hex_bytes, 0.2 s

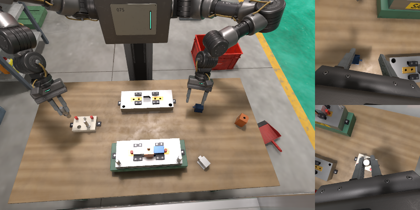R -363 635 327, 28 87 -42, -83 0 -55, 17. L 211 723 436, -9 87 -48, -98 0 18, 64. Camera 836, 3 87 49, 100 -3 0

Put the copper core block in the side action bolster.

7FF800800800800800FFF7A85CE7A178080C8DC6A1
